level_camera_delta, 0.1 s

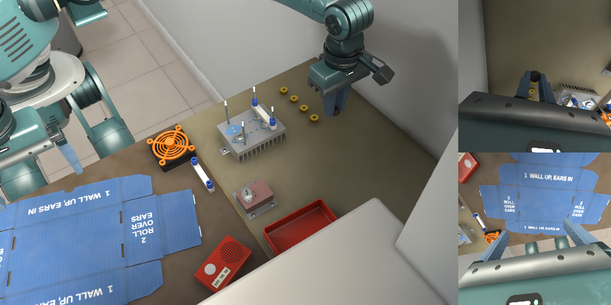R -342 471 330, 0 100 0, -87 0 -49, 110. L 153 599 564, -1 100 -1, -87 -1 -50, 18. Base. Camera 1459, -8 79 61, 99 10 0

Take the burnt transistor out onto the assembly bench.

R500500500 L500539500500500499490
